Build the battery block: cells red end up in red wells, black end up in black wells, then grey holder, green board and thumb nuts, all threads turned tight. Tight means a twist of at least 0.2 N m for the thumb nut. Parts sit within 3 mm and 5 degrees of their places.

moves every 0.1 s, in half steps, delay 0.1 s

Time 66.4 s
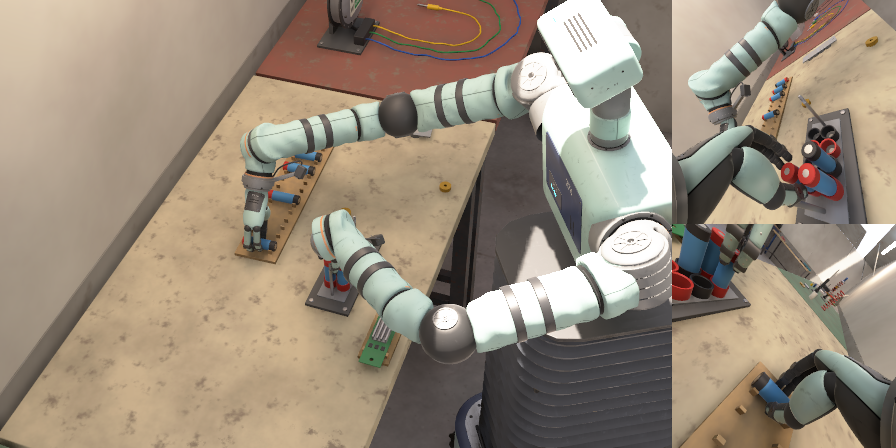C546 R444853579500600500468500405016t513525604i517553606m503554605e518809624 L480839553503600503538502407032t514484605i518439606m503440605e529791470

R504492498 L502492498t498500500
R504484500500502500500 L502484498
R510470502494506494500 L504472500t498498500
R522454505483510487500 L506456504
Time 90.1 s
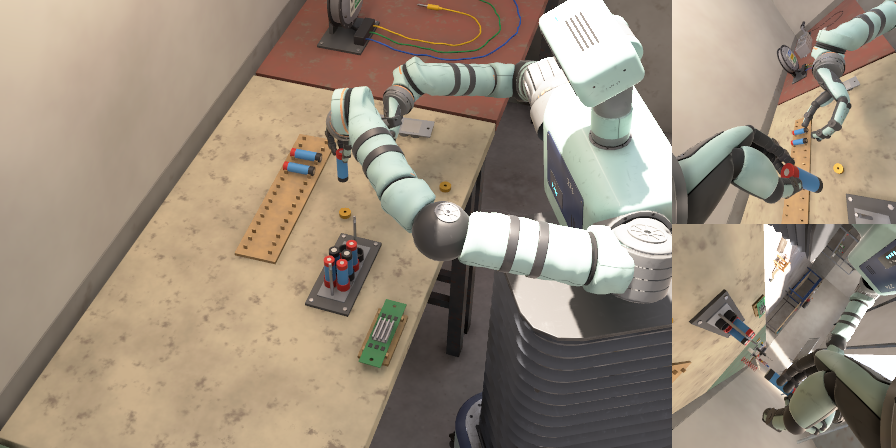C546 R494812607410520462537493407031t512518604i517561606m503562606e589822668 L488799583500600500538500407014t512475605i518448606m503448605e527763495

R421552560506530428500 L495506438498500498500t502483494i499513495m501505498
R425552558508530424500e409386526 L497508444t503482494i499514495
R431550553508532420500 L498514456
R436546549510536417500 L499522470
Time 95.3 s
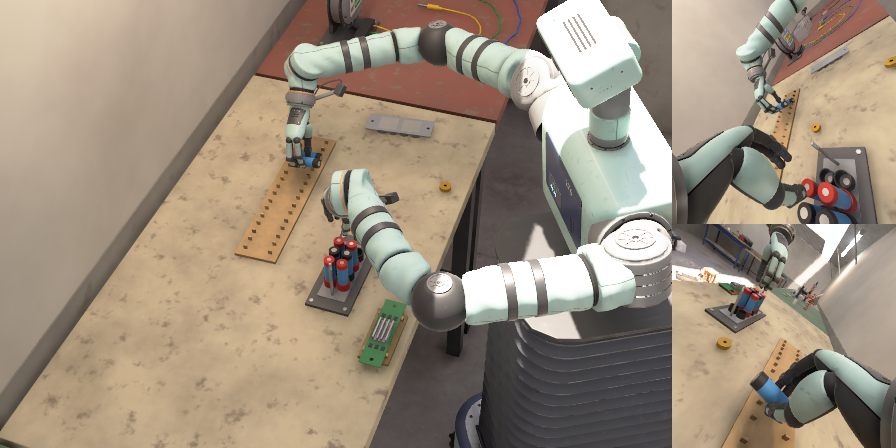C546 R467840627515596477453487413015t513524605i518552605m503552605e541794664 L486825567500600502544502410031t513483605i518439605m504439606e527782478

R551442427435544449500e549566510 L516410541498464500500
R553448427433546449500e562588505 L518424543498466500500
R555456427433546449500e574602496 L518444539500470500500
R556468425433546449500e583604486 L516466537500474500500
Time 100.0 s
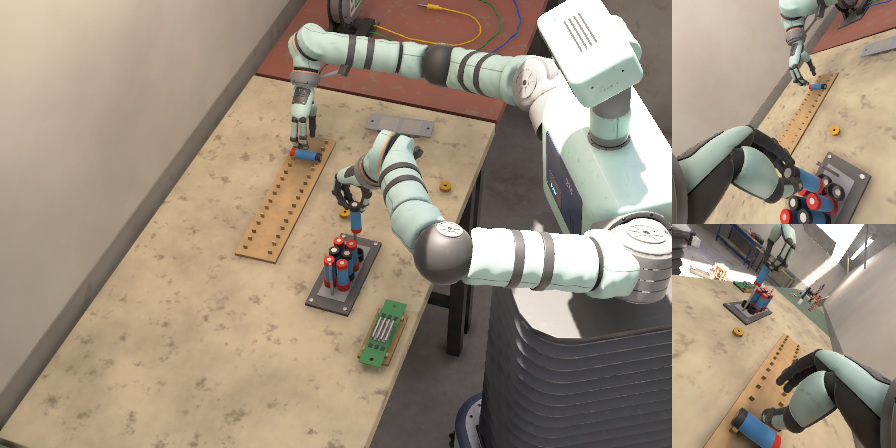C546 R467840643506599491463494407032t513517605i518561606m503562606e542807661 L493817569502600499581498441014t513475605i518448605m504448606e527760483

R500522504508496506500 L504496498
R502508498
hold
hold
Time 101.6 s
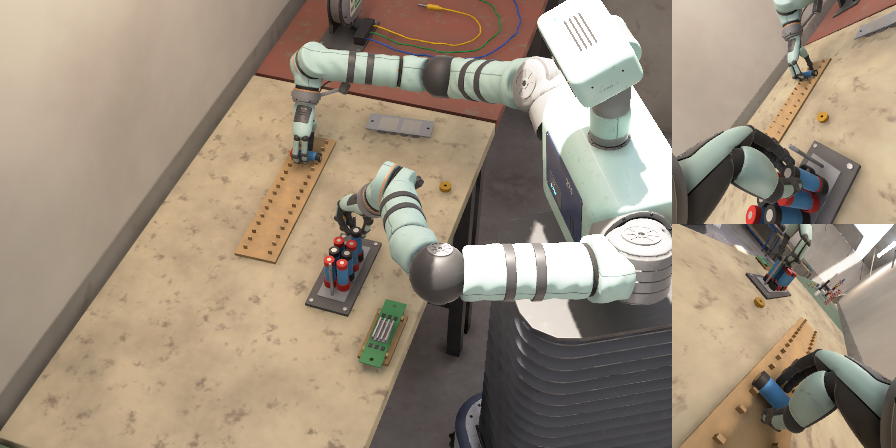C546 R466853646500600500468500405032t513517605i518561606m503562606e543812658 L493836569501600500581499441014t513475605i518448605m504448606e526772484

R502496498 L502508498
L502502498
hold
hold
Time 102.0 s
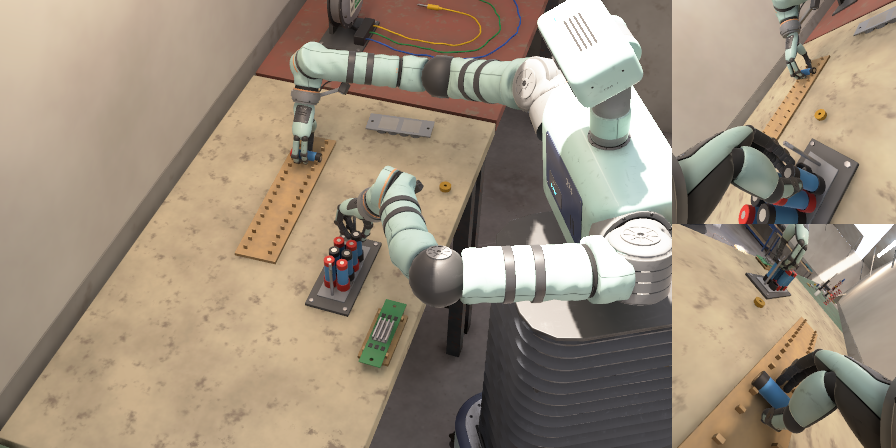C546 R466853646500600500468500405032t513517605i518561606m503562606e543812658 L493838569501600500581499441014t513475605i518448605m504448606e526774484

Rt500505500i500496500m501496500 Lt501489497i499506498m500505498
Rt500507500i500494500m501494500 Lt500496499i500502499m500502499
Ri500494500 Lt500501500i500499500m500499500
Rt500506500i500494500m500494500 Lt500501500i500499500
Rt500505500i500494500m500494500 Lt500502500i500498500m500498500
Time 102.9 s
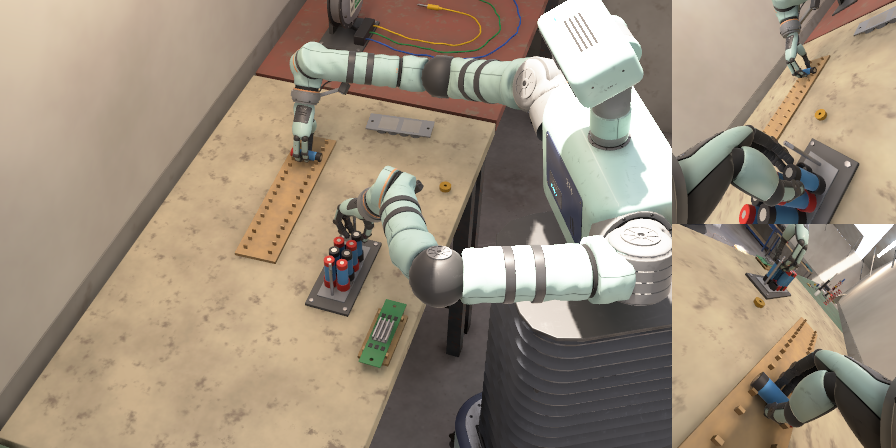C546 R466853646500600500468500405018t513523605i518554606m504554606e543812658 L493838569501600500581499441024t513480605i518443605m504442606e526774484

Rt502521492i499487495m500494497
Ri500486495m500493497 Li499499500
Rt502520493 L504498498
R504494498 L504496498
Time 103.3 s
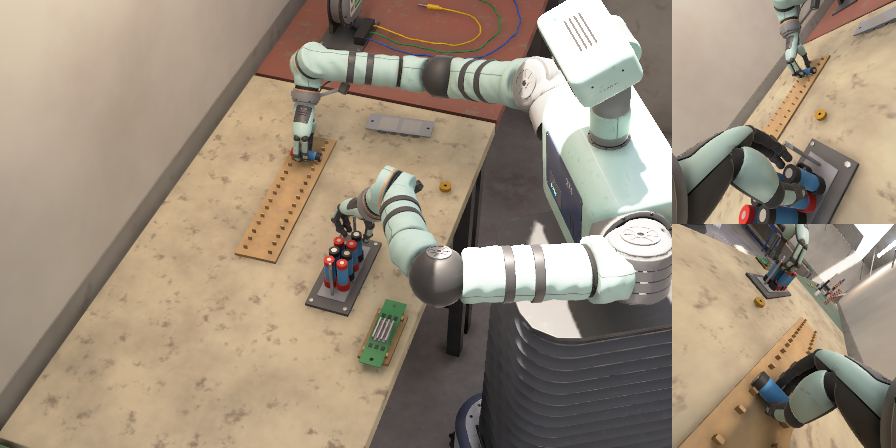C546 R466853646500600500468500405016t513525604i518553605m504554605e543812658 L493838569501600500581499441031t513482605i518440605m504439605e526774484

R504486498 L502490498
R504476496498502498500 L502480500
R509462482490508492500 L504464500500502500500
R516448467477514483500 L504448504500506500500t500499500
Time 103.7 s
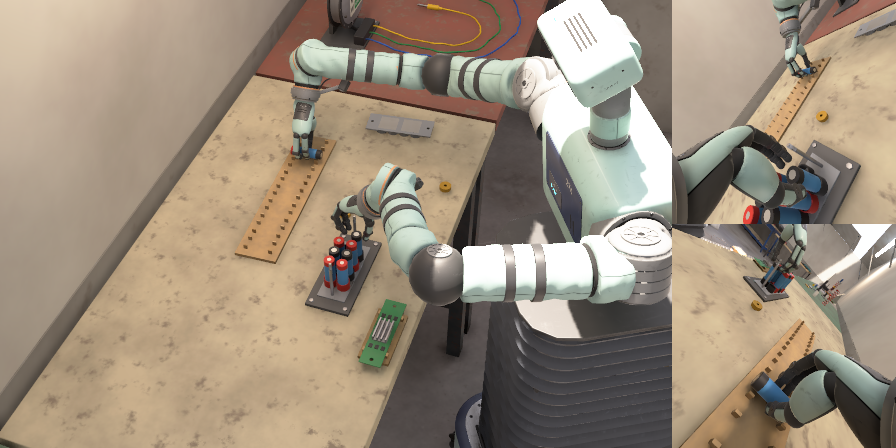C546 R467850645502600498467499406016t513525604i519553605m504554605e543811659 L493835569501600500581499441031t513483605i517440605m504439605e526773484

R525438447463526472500 L503430512500512502500
R533436428450534462500 L501418518500520500500
R538436418442540455500 L499412528500530500500
R542440412438544451500 L500412534502536500500
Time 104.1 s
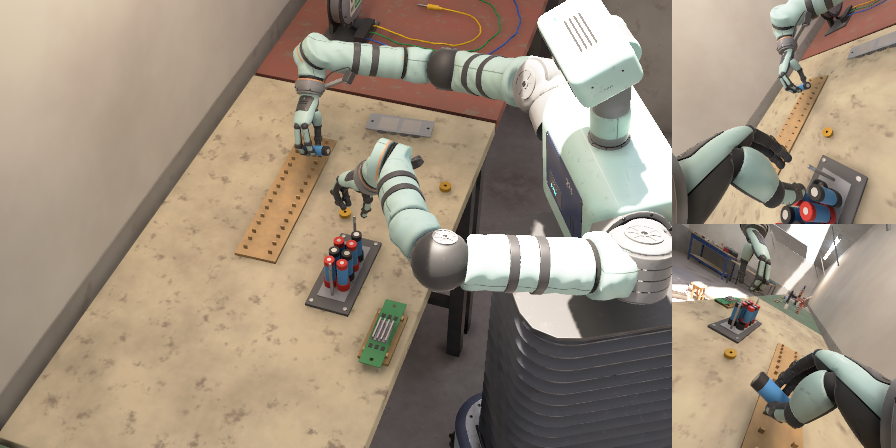C546 R473837632520592467446482418016t513525604i519553605m504554605e545809662 L493820572500600499573499432030t513482605i517440605m504439605e527765484

R544448410433544449500 L500426536502534500500
R546456408431546449500 L502444534500532500500
R547466404431546447500 L502466532500528500500
R549474403433546449500 L501484528500522500500
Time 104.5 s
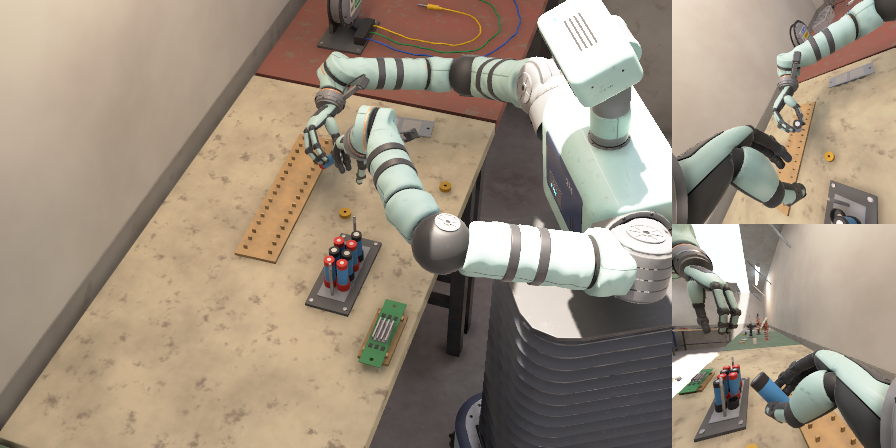C546 R482826610529554421415477453016t513525604i519553605m504554605e558817665 L493806580500600499554499416030t513482605i517440605m504439605e527762489

R548480410438542453500 L499494526502520502500
R542484422446536461500 L501500524502518502500
R529488445461526472500 L501510518500514500500
R518492467477516483500 L501516512500510500500
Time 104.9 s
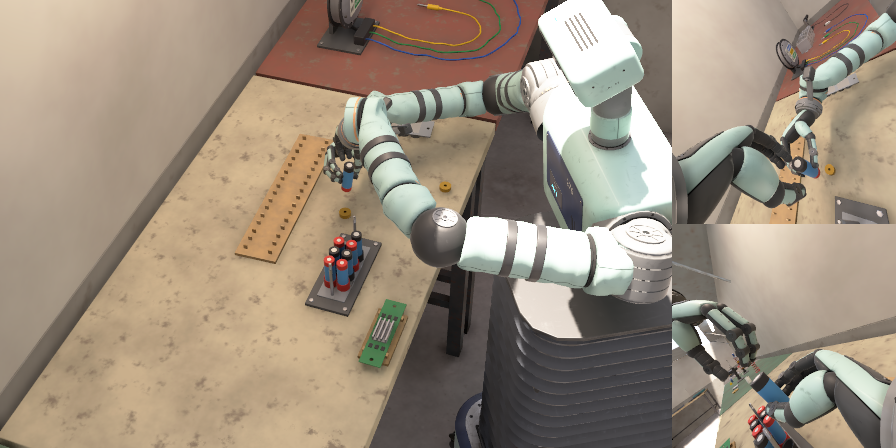C546 R490821592513508401401495487016t512525604i519553605m504554605e575829662 L492806586500600500541500409030t513482605i517440605m504439605e527765496

R511494483490508492500 L500520506
L504520502
R502498498498500500500 L504516498
L504508498
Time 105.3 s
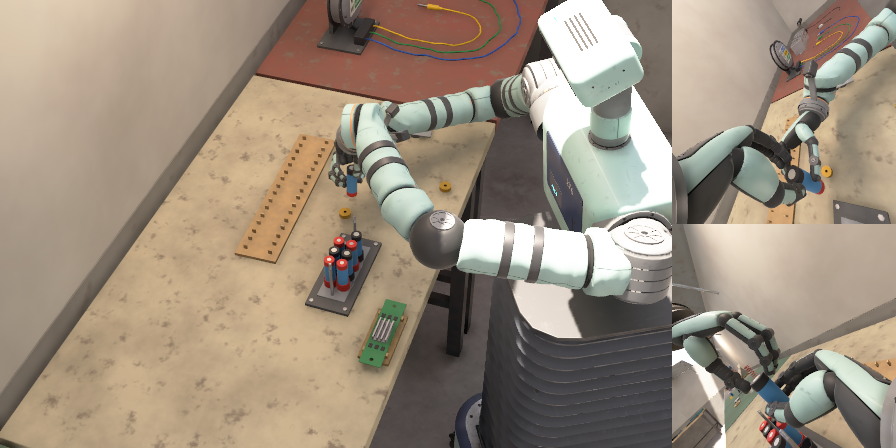C546 R491820589507500400400500493016t512525604i519553605m504554605e579831661 L492811588500600500538500407030t513482605i517440605m504439605e527769498

L502502498
hold
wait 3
Lt500496500i500503500m500503500
Lt500494500i500505500m500505500
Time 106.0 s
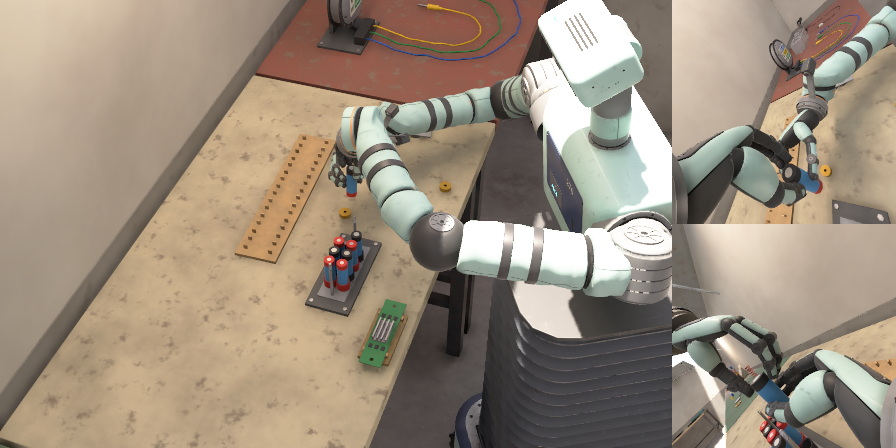C546 R491820589508500400400500492016t512525604i519553605m504554605e579831661 L492812588500600500538500408030t513482605i517440605m504439605e527770498

Lt500494500i500506500m500505500
Lt500495500i500506500m500505500
Rt504520493i498487495 Lt500500499i500506500m500505500
Li500504500m500505500
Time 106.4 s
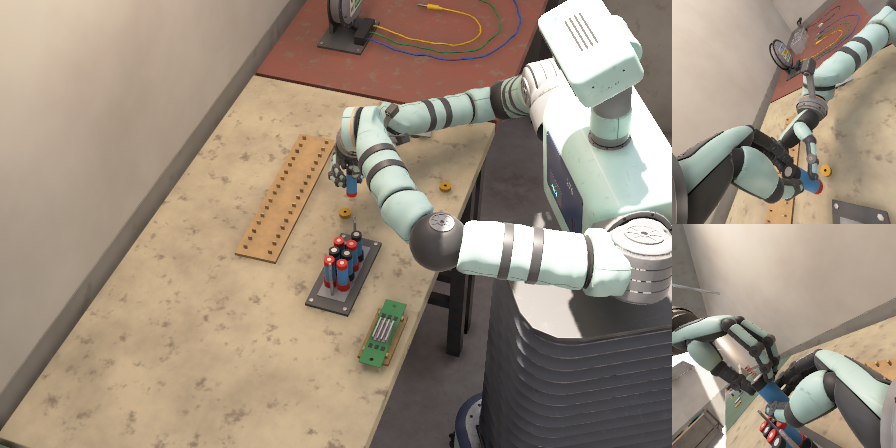C546 R491820589508500400400500492016t512525604i519553605m504554605e579831661 L492812588500600500538500408019t513477605i517446606m504445605e527770498

Li500500499m500505500
Lm500505500
Lm500503500
Lt501493499i500506499m500502499
Lt501487497i500510498m500503498
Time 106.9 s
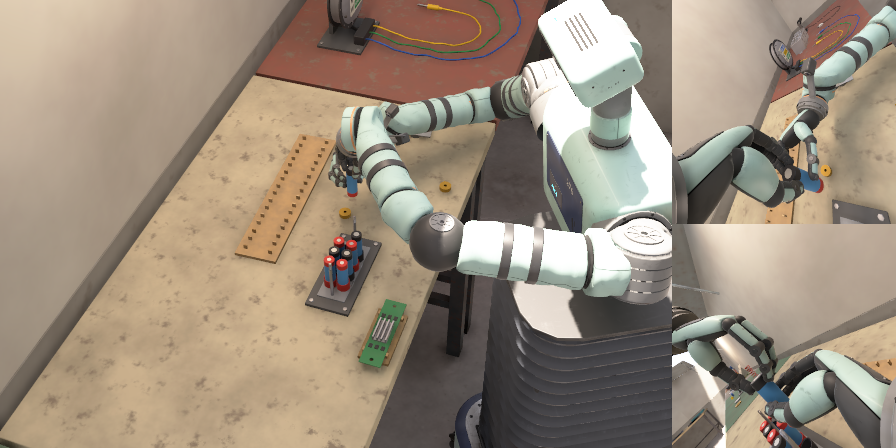C546 R491820589508500400400500492016t513525605i518553605m503553605e579831661 L492812588500600500538500408018t513478604i517446605m504449606e527770498

Lt502483495i500513497m500505497
Lt501487497i500509498m500504498
Li499509497m500505498
hold
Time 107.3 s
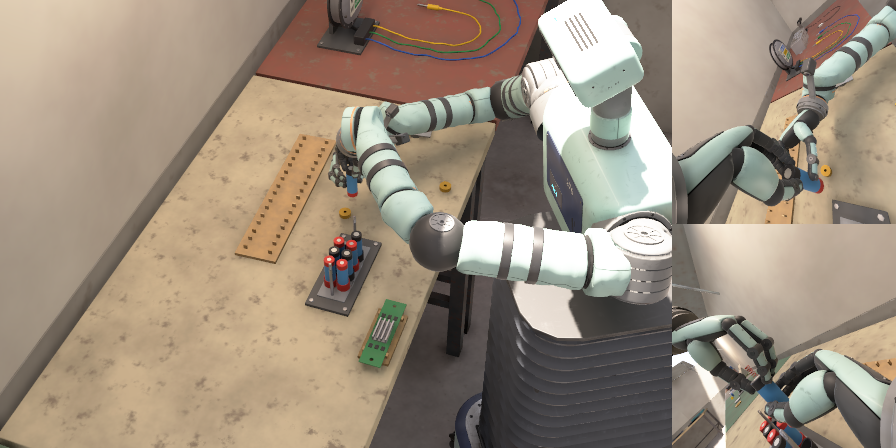C546 R491820589508500400400500492015t513525605i518553605m503553605e579831661 L492812588500600500538500408014t513476604i518449605m503450605e527770498

hold
Rt501516495i499490497m500496499
R502496502t500505499i500497499m500499500
R502496510t500499500i500501500m500501500
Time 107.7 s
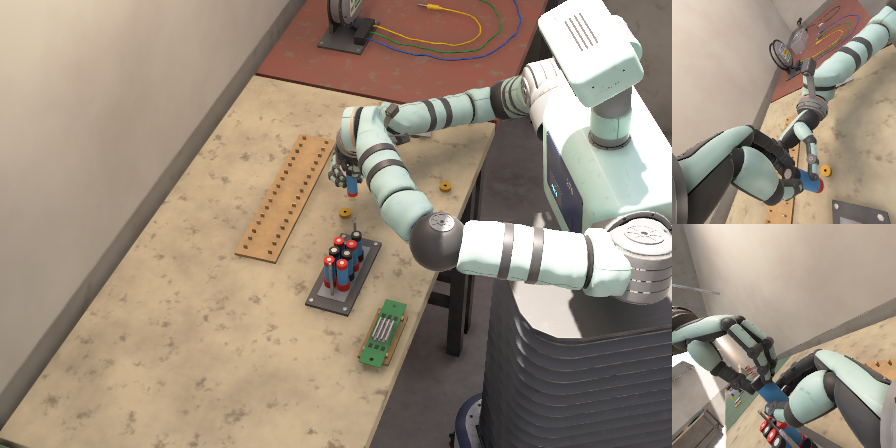C546 R491820589508500400400500492016t513525605i517553605m503553605e579831661 L492812588500600500538500408014t513477604i518450605m503450605e527770498

R503496520502500500500t501499500m500501500 L504496496
R504496540508496506500t501498500i500502500m500502500 L502496490t501486496i499510497
R509496558515488513500t500496500i500505500m500504500 L499498480t501487496i499509497
R518496579529478523500t500491500i500510500m500510500 L492498466498500500500
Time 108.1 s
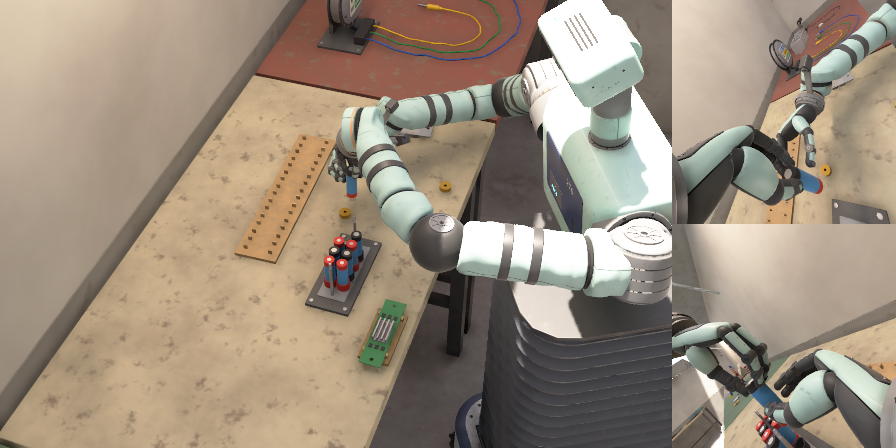C546 R492820594509503400400498491018t513523605i517554605m503554605e580830662 L492812587500600500538500408014t513476604i518449605m503450605e527770497

R527498595542468534500t499487500i500514500m500514500 L490500452i500509497
R535498604550460544500t500483500i500517500m500517500 L487504445498500498500
R541496606558456549500t500484500i500516500m500516500 L487508445
R545496606563454551500 L490514456
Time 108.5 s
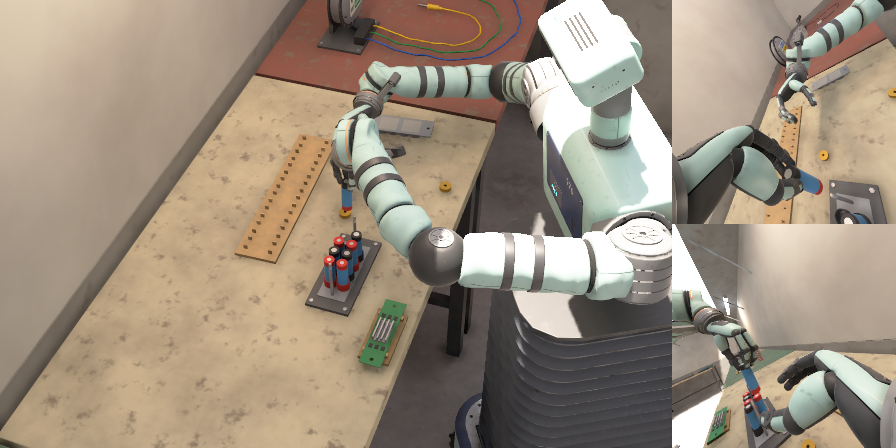C546 R497822615525534409407481467044t513511605i517568606m503568605e579822668 L489813578501600499538498408014t513476604i518449605m503450605e526771489

R547498606560452549500 L497516470498502500500e499508484
R547506604558454547500 L499514484e500504494
R545518602556456545500 L502508492
R545534596552460542500 L502502496
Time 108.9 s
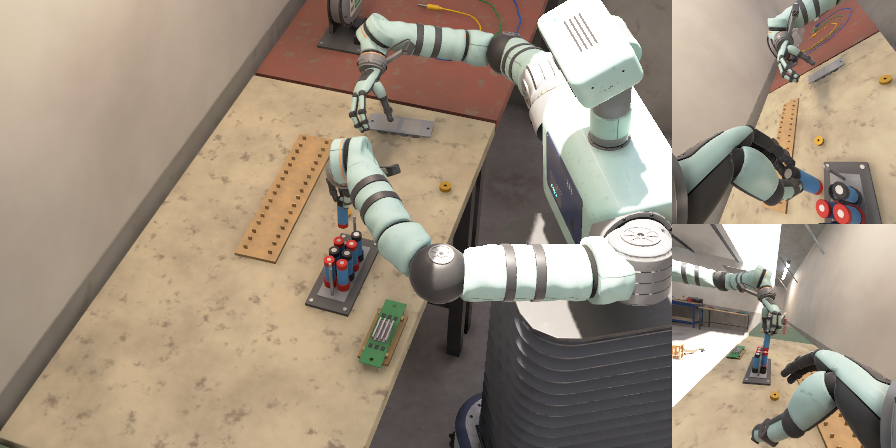C546 R507824639529578445434474429065t513500605i517578606m503579605e579809675 L487817571501600498537497407014t513476604i518449605m503450605e526773484

R542548590548464538500
R540558586544468534500
R538562578539472528500
R531562561531478523500
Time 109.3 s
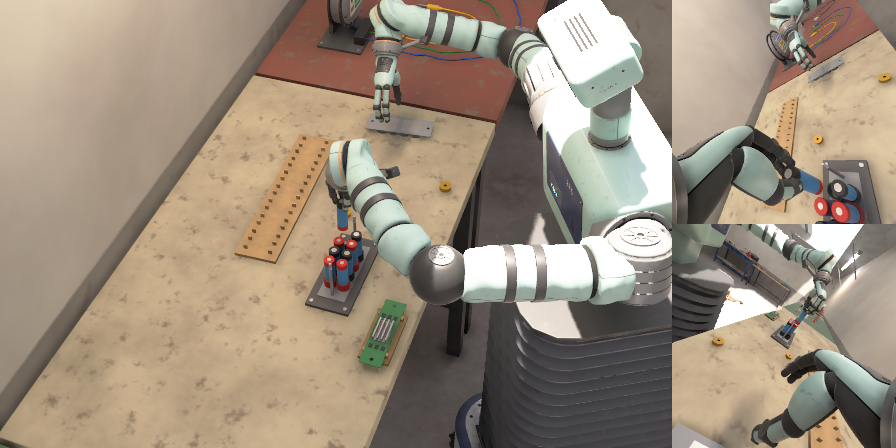C546 R515835661512598482462488408066t513500605i517579606m503579605e586809676 L487817571501600497537497407014t513476604i518449605m503450605e526773484

R522554543521484517500
R513538523512490509500
R506522508
R504508500504500500500
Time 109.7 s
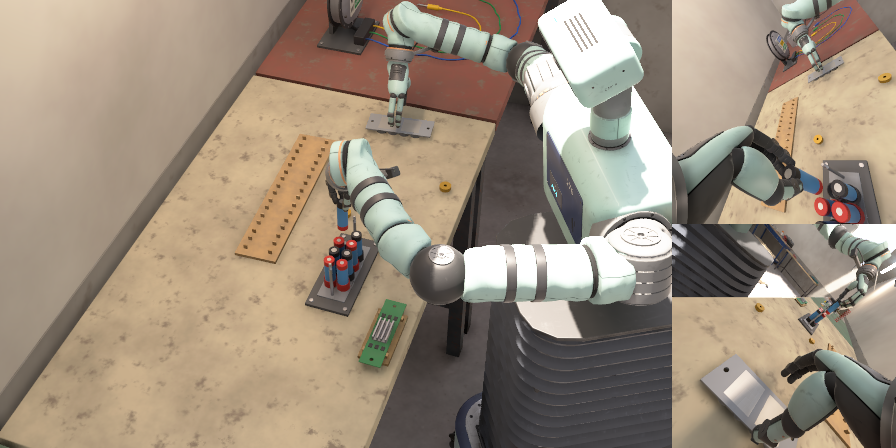C546 R520847672500600499474499403066t513500605i517579606m503579605e590816672 L487817571501600497537497407014t513476604i518449605m503450605e526773484

hold
hold
R504502498 L504504498502500500500
R504510500 L504514500
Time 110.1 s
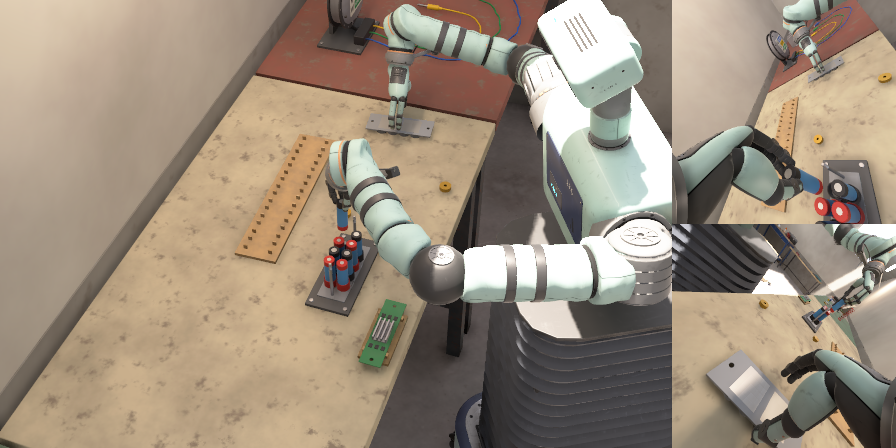C546 R520848672500600500474500403066t513500605i517579606m503579605e590817672 L487817571501600497537497407014t513476604i518449605m503450605e526773484

R504516500 L502528500504500498500
R504520500 L502540500
R502516498 L502548498
R502510498e494514490 L504550498502500500500
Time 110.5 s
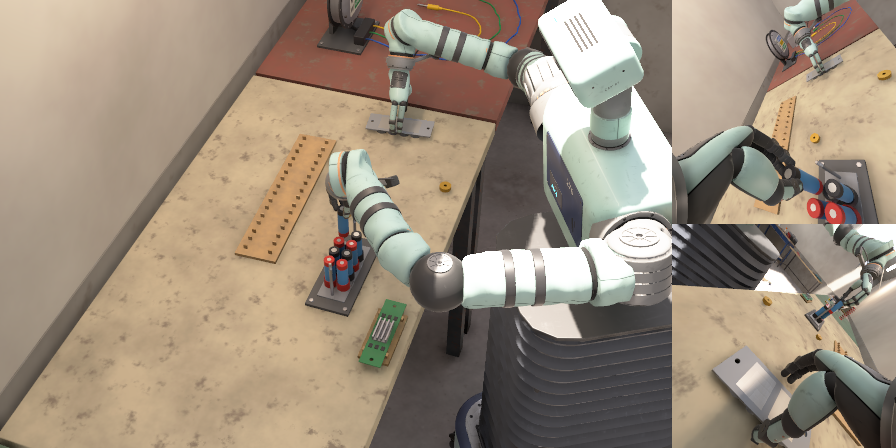C546 R520852672500600500474500403066t513500605i517579606m503579605e590819671 L487824572502600500537499407014t513476604i518449605m503450605e526778484

L504542498
L504532498
L504526498
L502520498i499510496m501504498
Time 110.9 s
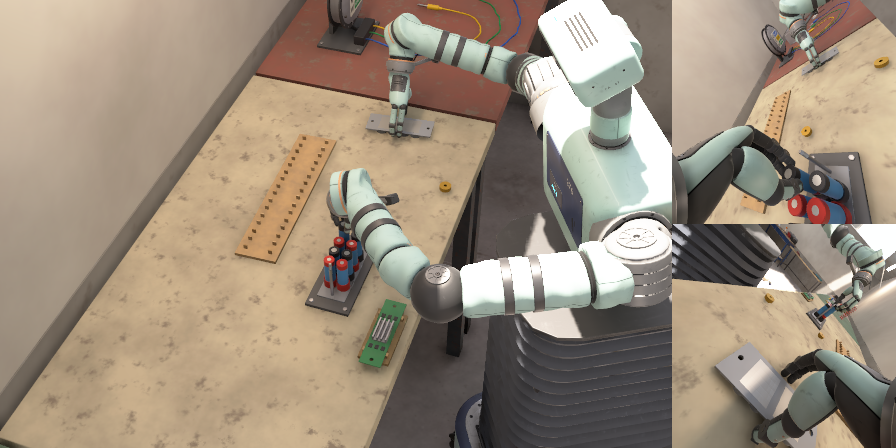C546 R520854672500600500474500403066t513500605i517579606m503579605e590821669 L487834571502600500537500407014t513476604i518449605m503450605e526784484

L502514500
L502508500
L502502498
hold
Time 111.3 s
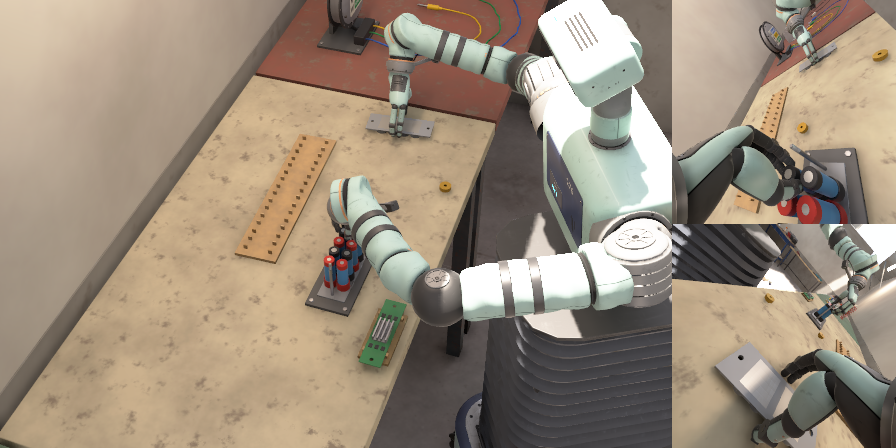C546 R520854672500600500474501403066t513500605i517579606m503579605e590821669 L487838572502600500537500407014t512477604i518450605m504450605e527787484

hold
hold
Rt500504500i500496500m500495500 Lt501493499i499505499m500502500
Lt499500500i500501500m500501500
Ri500496500m500495500 Lt500501500i500499500m500499500
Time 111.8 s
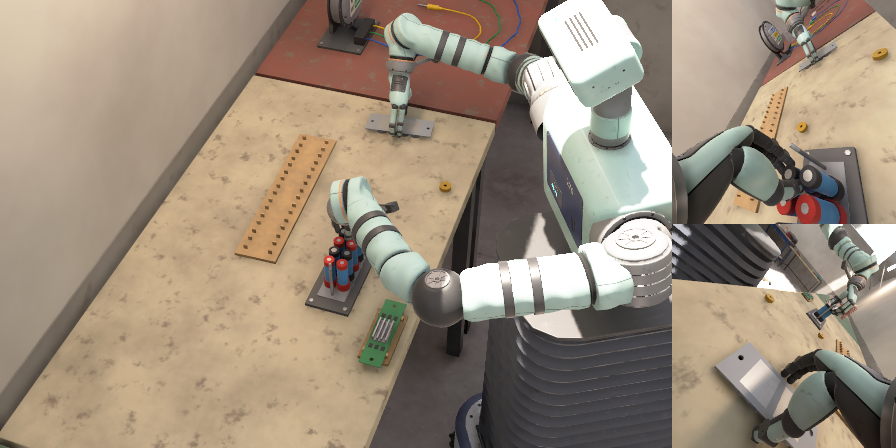C546 R520854672500600500474501403062t513502605i517577606m503577605e590821669 L487838572502600500537500407015t512477604i518449605m504450606e527787484

Rt500504500i500496500m500495500 Lt500501500i500499500m500498500
Ri500496500m500495500 L504498498t500502500i500498500m500497500
Rt500504500i500496500m500495500 Lt500502500i500497500m500497500
Rt499499500i500496500m500499500 Lt501506500i500491500m500492500
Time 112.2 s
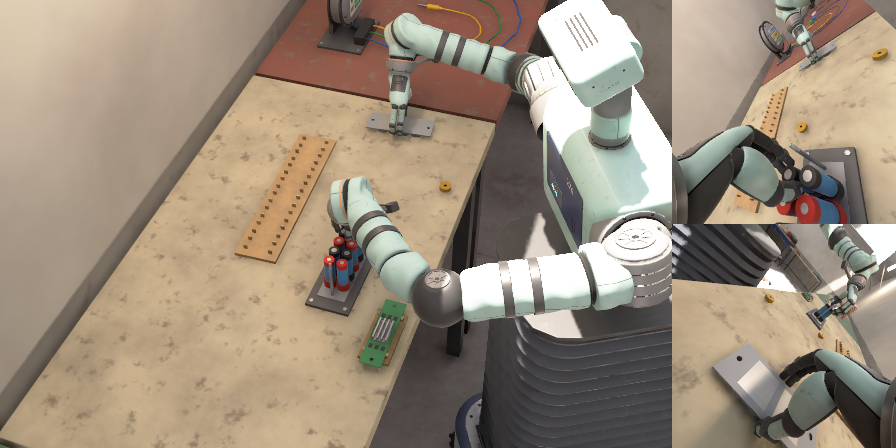C546 R520854672500600500474501403054t513505605i517572605m503571605e590821670 L487838572502600500537500407020t512479605i518448606m504447606e527787484

Ri500501500 Lt501504500
Rt500512499i500494499m500496499 Li500494500
Rt502526496i500486498m500491498
Rt503534493i500479496m500488497
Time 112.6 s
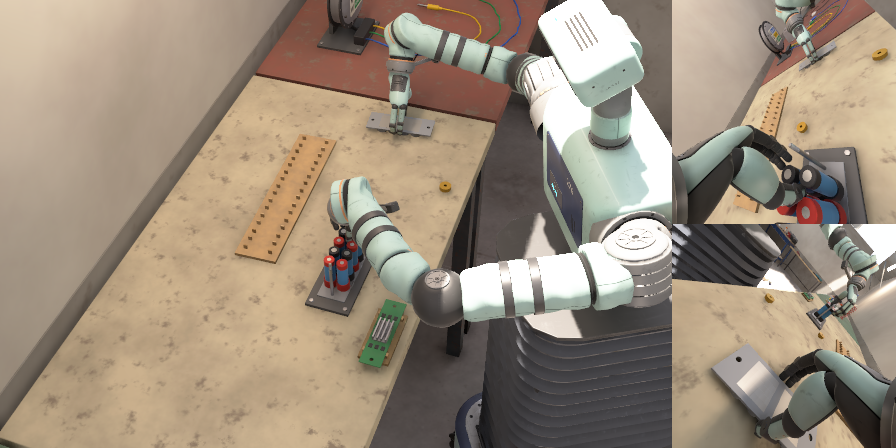C546 R520854672500600500474501403051t513506605i517570605m503570605e590821669 L487838572502600500537500407030t513482605i518439606m504440606e527787484

Rt502530494i500481497 Lt500502500
R502498500t502526494i500482497m500488498 L502492498
R502492500t502527493 L502482500
R500478492500504500500t502529492i499482496m500487498 L502466498
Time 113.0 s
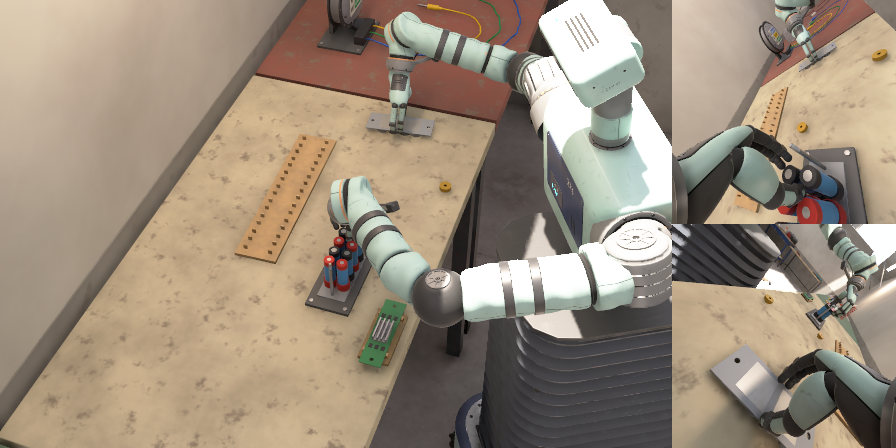C546 R520853672500600500474500403041t513512604i518565605m503567605e590820670 L487837571502600500537499407031t513483604i518439606m504440606e527787484

R497462478500508500500t503530492i499482496 L502446492
R492452454500514500500t503531491i499481495 L499436476500498500500t500498500
R485450431500524502500e504506498 L492436452500496500500
R476450409500532502500e500514492 L484448423500494502500
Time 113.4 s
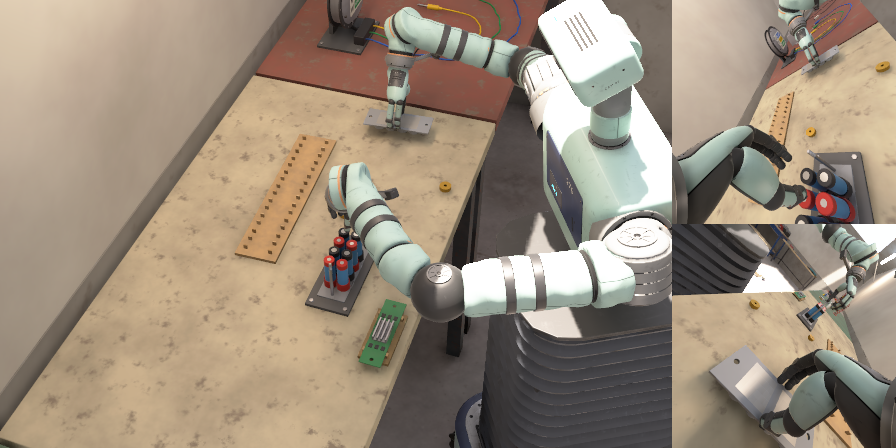C546 R518846665500600501466501406041t512512605i517564605m503567605e591818671 L487826568502600500538499408032t513483604i518439606m504440606e526781481

R471452395498538500500e492514492 L477460397500492502500
R471454389498540500500e482510493 L472470381500490500500
R470456387498540502500e472506495 L472476377500490500500
R468456387498540502500e458496500 L472476375500490500500
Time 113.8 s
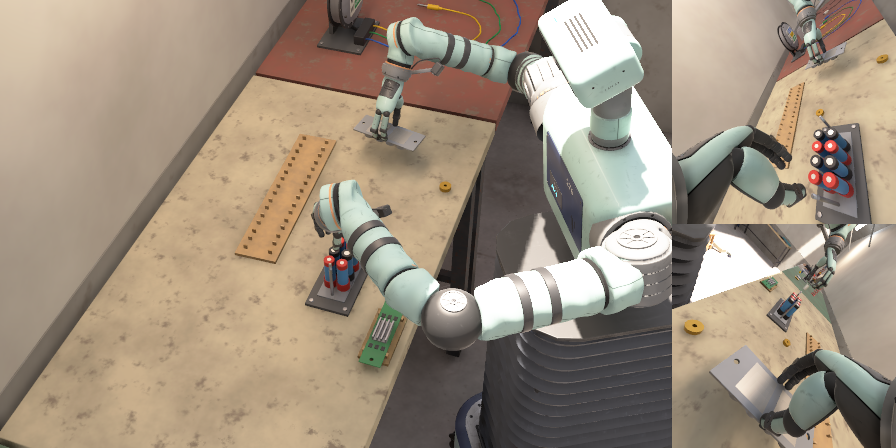C546 R512836643501600501441501419041t512512605i517564605m503567605e590820670 L481818546501600501544500410030t513482604i518439606m504440606e529777465

R471456389498540502500e442486505 L472476375498490500500
R471456389498540502500e426474508 L470478375498490500500
R468456387498540502500e408460504 L470476373500490500500
R468460385496544502500e390450495 L472478381500490500500
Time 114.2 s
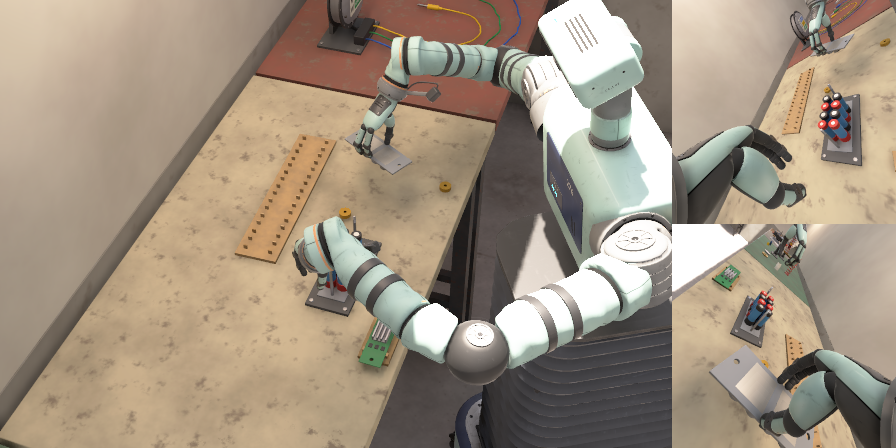C546 R505828619501600501420501440041t512512605i517564605m503567605e578816671 L474814518501600500551500414030t513482604i518439606m504440606e536776449

R468468383498550502500e371446480 L477480393498492502500
R468480383498554502500e356452453 L482486417498494500500
R466486384498558502500e348462421 L489486446500496500500
R466490384496562502500e351470393 L497492472
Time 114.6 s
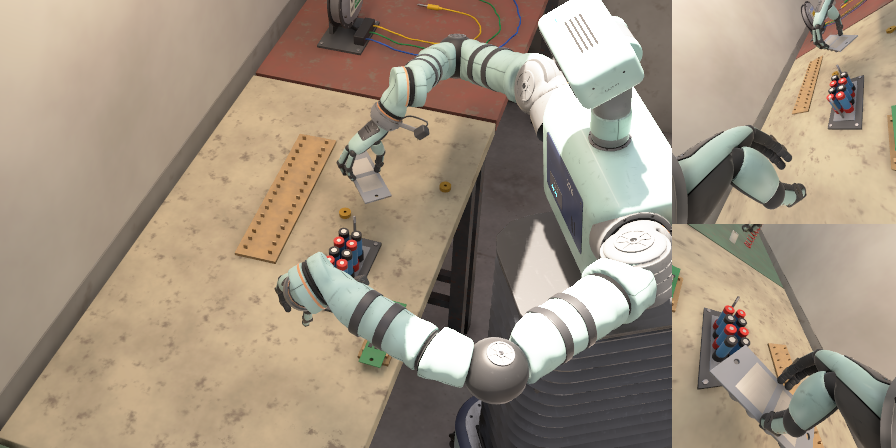C546 R497823594501600501403501475041t512512605i517564605m503567605e550805667 L468811497500600500556500417030t513482604i518439606m504440606e542775441

R466490382498564502500
R470494387500558502500 L502496498
R475498401498550504500e414424382
R482506425498538504500e443426409
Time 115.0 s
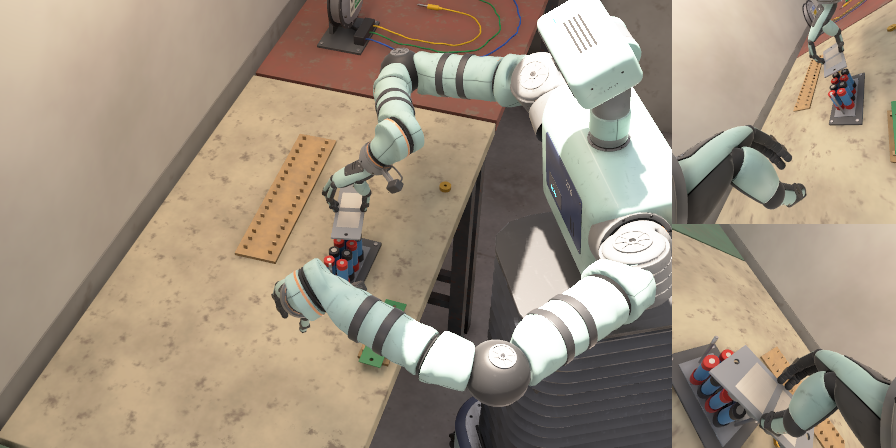C546 R489823569501600501402501519041t512512605i517564605m503567605e520794641 L467810495500600500556500417030t513482604i518439606m504440606e543774440

R490512452498524502500e469452439
R495514476498514500500e486478467
R500510492e495492486
R502504498e500500498
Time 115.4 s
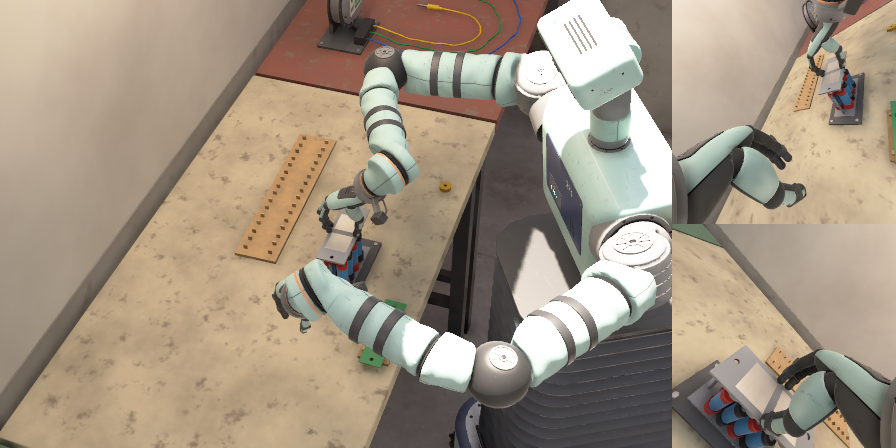C546 R487826560500600501407499536041t512512605i517564605m503567605e512782626 L468810495500600500556500417030t513482604i518439606m504440606e543774440

Re500504502
hold
hold
hold
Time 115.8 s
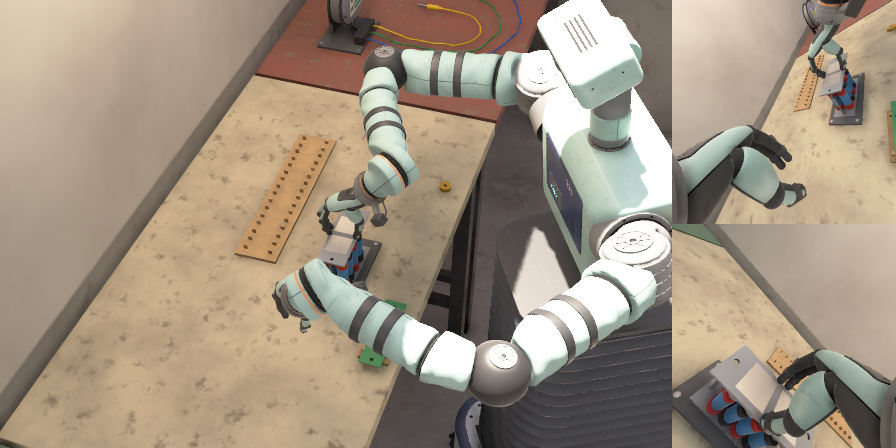C546 R487827560500600501407500536041t512512605i517564605m503567605e511782626 L468810495500600500556500417030t513482604i518439606m504440606e543774440

hold
R502498502
R502498504 L502496504
hold
hold
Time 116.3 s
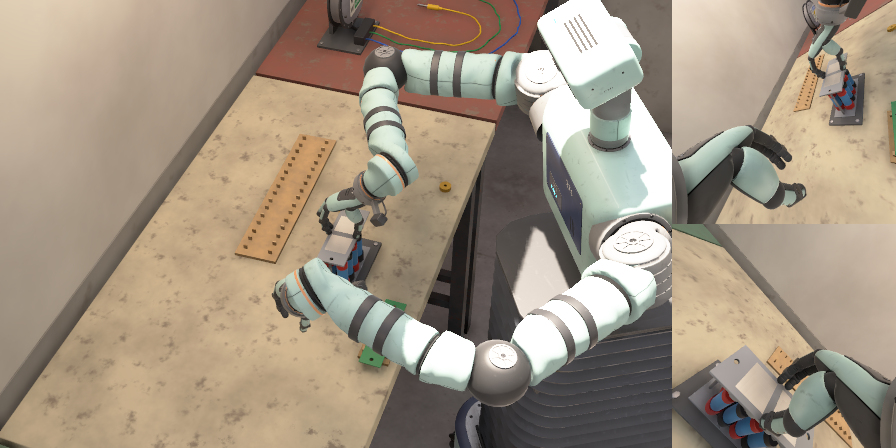C546 R487827560500600501407499536041t512512605i517564605m503567605e512782626 L468810495500600500556500417030t513482604i518439606m504440606e543774440

hold
R502500502
R502506502502502500500
R500508502
R500506504502502502500
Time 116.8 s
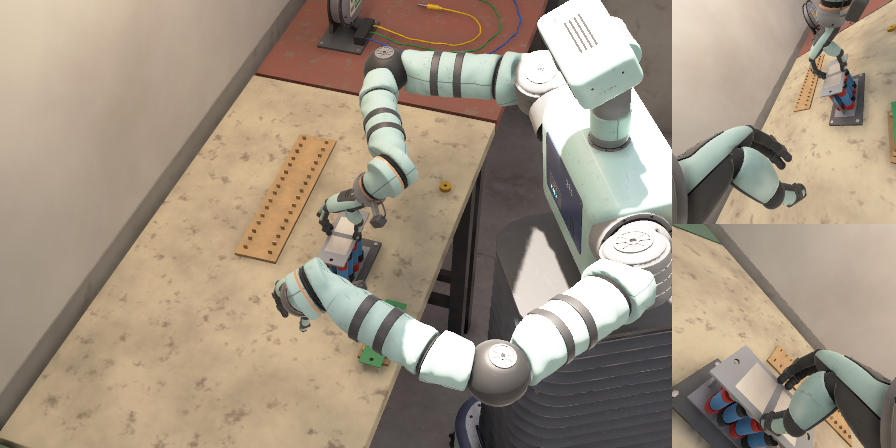C546 R486828560500600501407499536041t512512605i517564605m503567605e512782626 L468810495500600500556500417030t513482604i518439606m504440606e543774440

R500506504502502502500
R502504502
R502500498
hold
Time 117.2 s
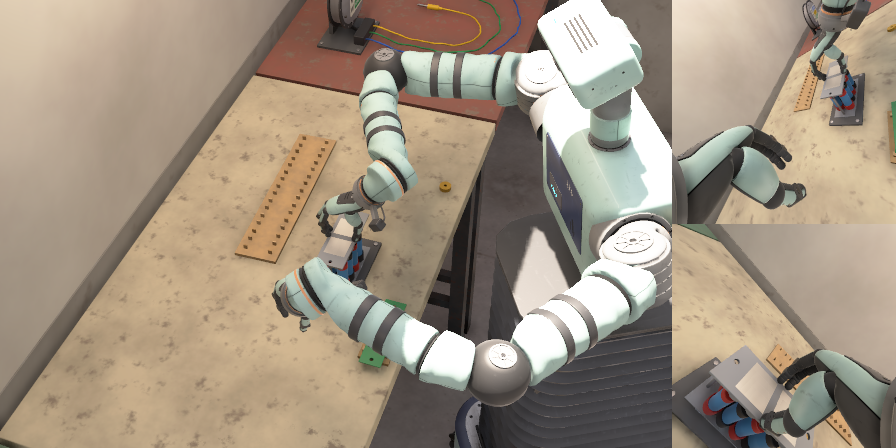C546 R486830561499600502407498537041t512512605i517564605m503567605e511783626 L468810495500600500556500417030t513482604i518439606m504440606e543774440

hold
R504500502
R506498504
R504496506
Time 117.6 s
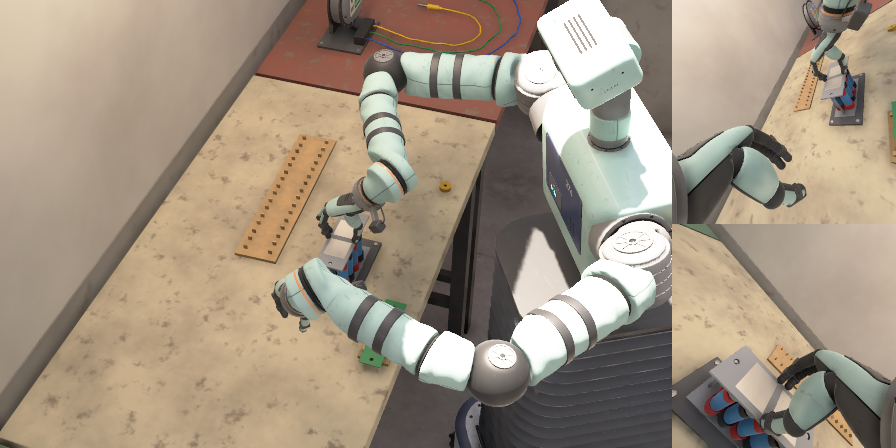C546 R486830560499600502407498537041t512512605i517564605m503567605e511783625 L467810495500600500556500417030t513482604i518439606m504440606e542774440

R502496504
R500496504
R500496500
R494498500i500494498
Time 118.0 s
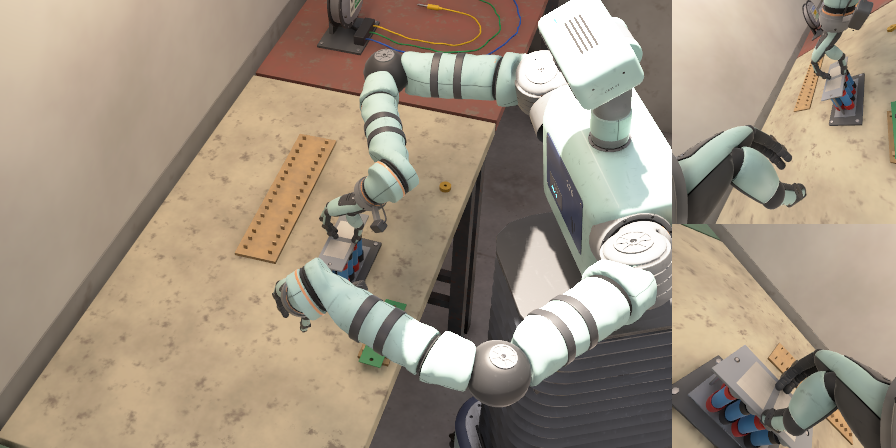C546 R487830560500600502407499537024t513517604i517549601m503557603e511783626 L468810495500600500556500417030t513482604i518439606m504440606e543774440

R490504502i500500501
R490506506
hold
hold
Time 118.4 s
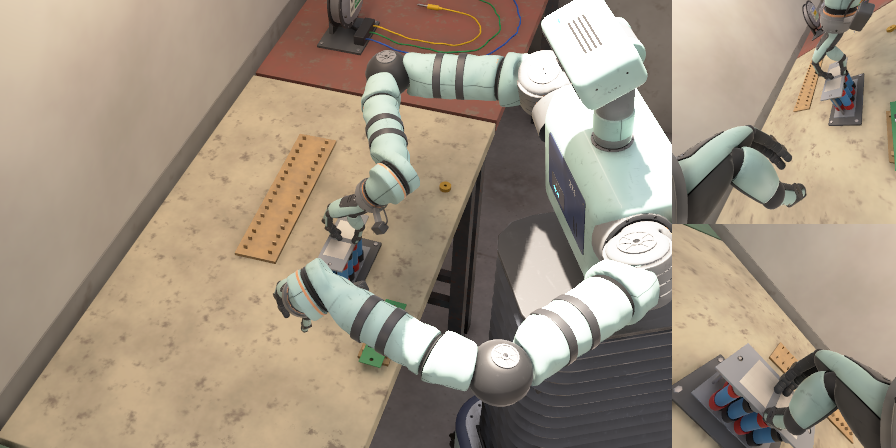C546 R487831560500600502407499537020t512518604i517547602m503555603e511784625 L468810495500600501556500417030t513482604i518439606m504440606e542774440

hold
R500498504500500500500
hold
hold
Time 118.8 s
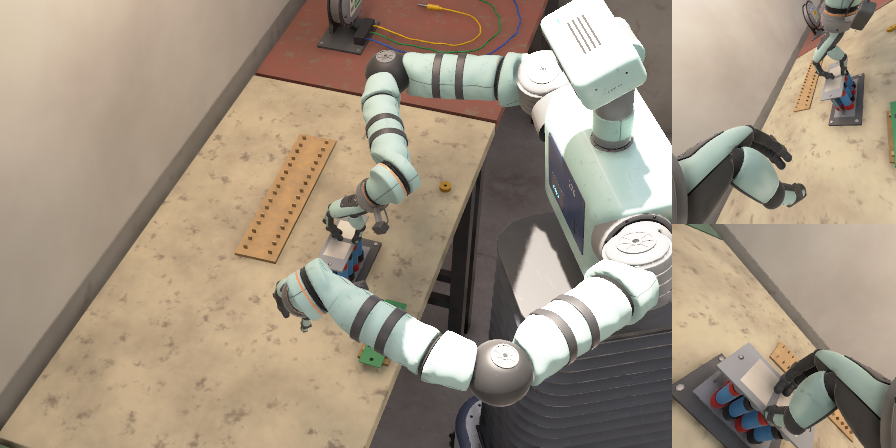C546 R488831560501600502407500537018t512521604i517547602m503555603e511784625 L468810495500600501556500417030t513482604i518439606m504440606e542774440

R494498504
hold
hold
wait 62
R492502504
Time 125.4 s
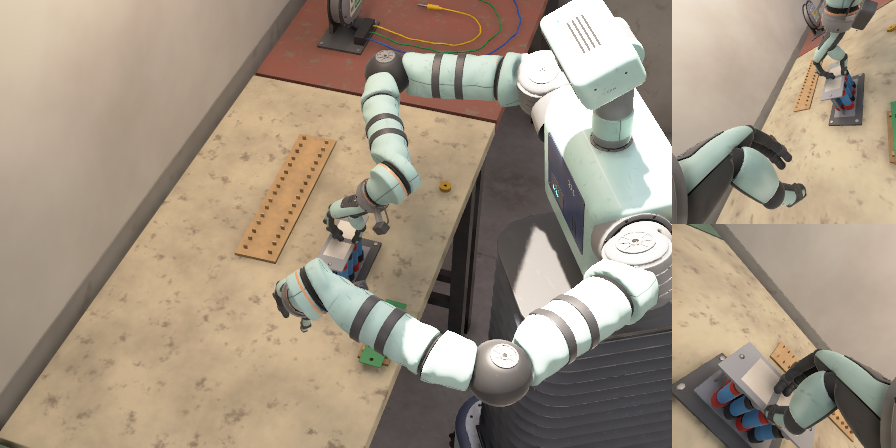C546 R488831560501600502407500537017t512521603i517547602m503555603e511783625 L468810495500600501556500417030t513482604i518439606m504440606e542774440

R492506504
R494510504
R492512506
R492512506
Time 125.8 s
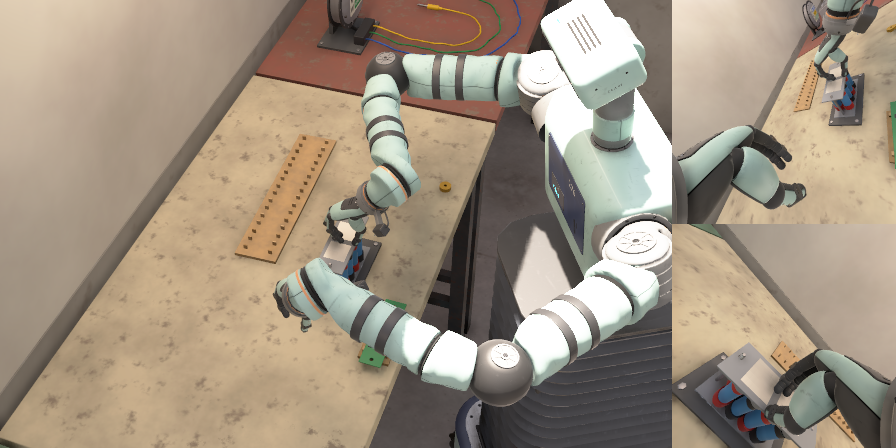C546 R488833559500600502407500537017t512521603i517547602m503555602e511784625 L468810495500600501556500417030t513482604i518439606m504440606e542774440

R494510506
R494508506
R492508506
hold
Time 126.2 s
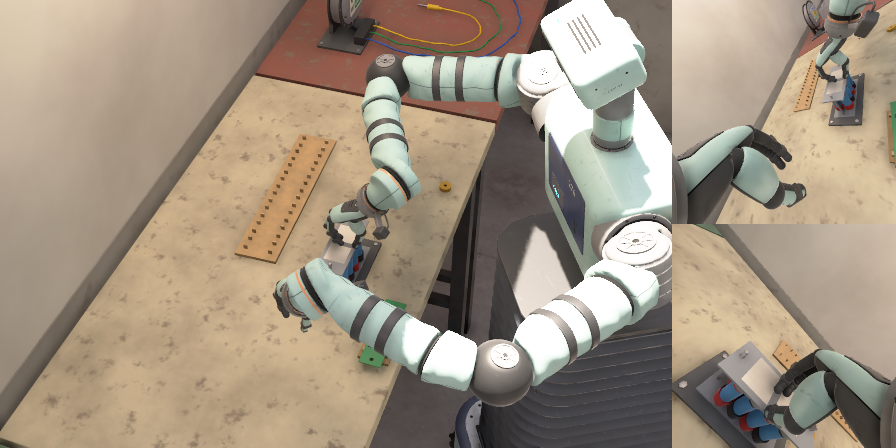C546 R488834560500600502407500537017t512521603i517547602m503554602e512786625 L468810495500600501556500417030t513482604i518439606m504440606e542774440

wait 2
Rt502519494i500502501m500502501
R494508504t502513497i500506502m500504502
Rt501509498i500509502m500506502
Rt501506499i501510503
Rt501504499i501511503m500507502
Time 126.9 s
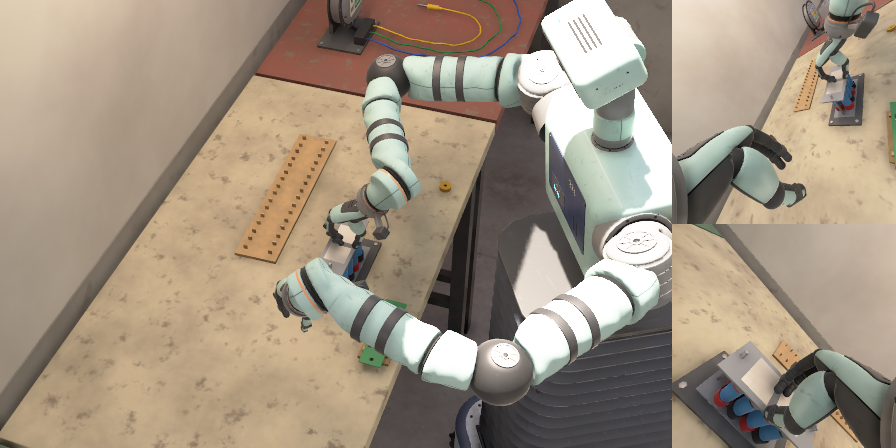C546 R488834560500600502407499537018t512520604i517547601m503554602e512786625 L468810495500600501556500417030t513482604i518439606m504440606e542774440

Rt501503499i500511503m500507502
Rt501502499i500511503
Rt501502500m500505502
Rt502502500i500509503m500504502
